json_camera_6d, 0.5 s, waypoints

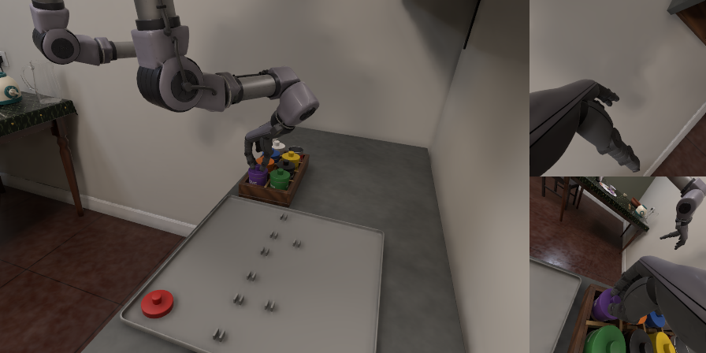R -20 -31 932, -5 88 48, -81 -31 49, 12, tips 15 32 124, 21 58 126, 5 60 125, -12 43 56, -28 40 51. L -316 -298 1314, -36 62 70, -51 50 -70, 96, tips 15 12 123, 26 -105 124, 5 -106 125, -16 -106 122, -40 -102 103. Base. Camera 503, 5 -88 -47
{"right": {"position": [-0.020, -0.031, 0.932], "rotation": [-0.582, 0.364, -0.727, -0.812, -0.315, 0.492], "gripper": 0.012, "thumb": [0.015, 0.032, 0.124], "index": [0.021, 0.058, 0.126], "middle": [0.005, 0.060, 0.125], "ring": [-0.012, 0.043, 0.056], "little": [-0.028, 0.040, 0.051]}, "left": {"position": [-0.316, -0.298, 1.314], "rotation": [0.784, 0.607, -0.134, -0.509, 0.503, -0.699], "gripper": 0.096, "thumb": [0.015, 0.012, 0.123], "index": [0.026, -0.105, 0.124], "middle": [0.005, -0.106, 0.125], "ring": [-0.016, -0.106, 0.122], "little": [-0.040, -0.102, 0.103]}, "base": [0.000, 0.000, 0.000]}

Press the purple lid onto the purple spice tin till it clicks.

{"right": {"position": [-0.020, -0.031, 0.932], "rotation": [-0.581, 0.365, -0.727, -0.812, -0.314, 0.492], "gripper": 0.027, "thumb": [0.015, 0.025, 0.124], "index": [0.022, 0.068, 0.125], "middle": [0.005, 0.067, 0.125], "ring": [-0.012, 0.041, 0.063], "little": [-0.027, 0.038, 0.058]}, "left": {"position": [-0.316, -0.298, 1.314], "rotation": [0.784, 0.607, -0.134, -0.509, 0.503, -0.699], "gripper": 0.096, "thumb": [0.015, 0.012, 0.123], "index": [0.026, -0.105, 0.124], "middle": [0.005, -0.106, 0.125], "ring": [-0.016, -0.106, 0.122], "little": [-0.040, -0.102, 0.103]}, "base": [0.000, 0.000, 0.000]}
